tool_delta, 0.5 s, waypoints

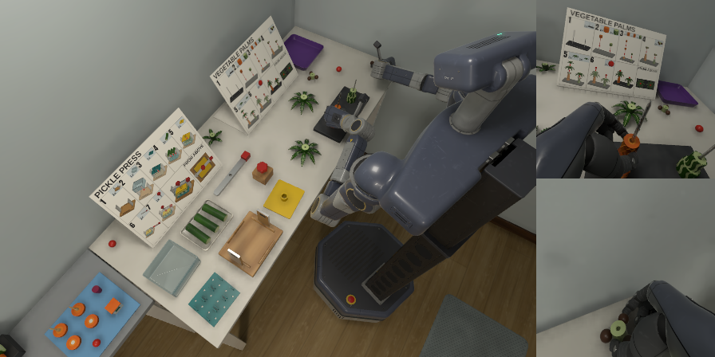R 494 1156 1269, -23 72 66, 95 0 32, 24, tips 16 19 125, 15 72 126, 7 43 74, -10 40 66, -22 40 59. L 245 1051 902, 27 64 72, 94 0 -35, 10, tips 16 -30 125, 15 -65 125, 7 -45 62, -10 -42 56, -22 -42 51. Base. Camera 1170, -3 87 49, 100 3 0

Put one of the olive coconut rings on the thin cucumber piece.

R499499501500500500483t500509498i501490497m500500496r500500496l501500497 L492500507500500500505t500504500i500496500m500500500r500501500l501501501 B500500500
